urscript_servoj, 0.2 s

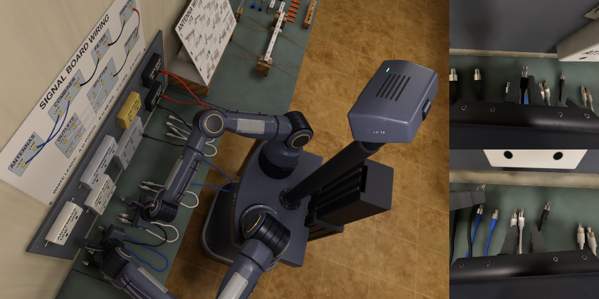R joints -29 85 43 65 -101 66 88, 523 253 855, 57 8 -82, 14 -99 0, 21. L joints 70 68 77 91 -74 46 8, 578 345 864, 52 -35 -78, -17 -93 31, 12. Torso joints 508. Base. Camera 286 410 1985, 0 -43 -91, -94 -31 15
servoj([-0.5007, 1.4877, 0.7470, 1.1314, -1.7615, 1.1455, 1.5441]) # right
rq_move(206) # right
servoj([1.2233, 1.1882, 1.3358, 1.5836, -1.2882, 0.8034, 0.1377]) # left
rq_move(226) # left
set_torso([0.508])
set_base([0.000, 0.000, 0.0000])

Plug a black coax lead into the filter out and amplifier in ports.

rq_move(254) # left
set_base([0.000, 0.000, 0.0001])
